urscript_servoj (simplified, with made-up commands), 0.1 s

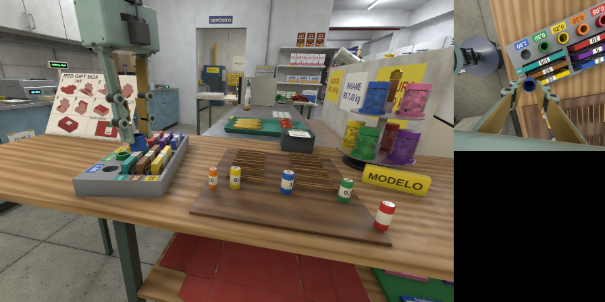R joints 18 23 124 -2 32 92, 589 -193 155, 0 -2 -100, 95 -32 1, 35. Torso joints 149. Camera 189 -479 275, 92 17 -34, 20 -98 4
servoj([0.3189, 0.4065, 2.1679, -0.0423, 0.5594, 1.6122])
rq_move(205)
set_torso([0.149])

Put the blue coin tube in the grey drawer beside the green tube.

servoj([0.2438, 0.4065, 2.1931, -0.0007, 0.5426, 1.6510])
rq_move(219)
